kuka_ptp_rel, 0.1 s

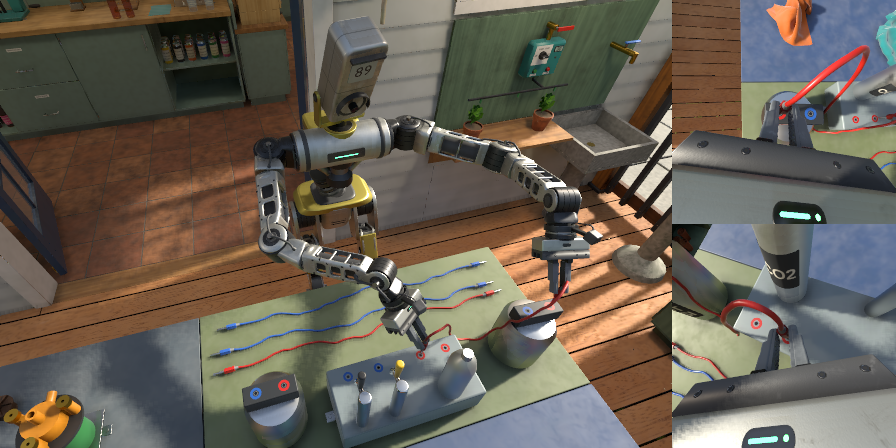R joints 75 10 -70 66 57 -61 18, 643 28 157, 53 36 -77, 57 -82 1, 14. L joints 87 50 -68 66 80 -67 0, 659 357 268, 62 -16 -77, -24 -97 0, 14. Torso joints 416. Base. Camera 999 -290 1016, -67 19 -72, 28 96 -1

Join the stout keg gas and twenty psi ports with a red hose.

R: PTP_REL {A1 -0.44, A2 0.03, A3 0.14, A4 -0.25, A5 0.18, A6 0.52, A7 -0.19}
R: GRIP(0.0)
L: PTP_REL {A1 -0.34, A2 -0.16, A3 0.01, A4 -0.35, A5 -0.03, A6 0.37, A7 -0.24}
L: GRIP(0.0)
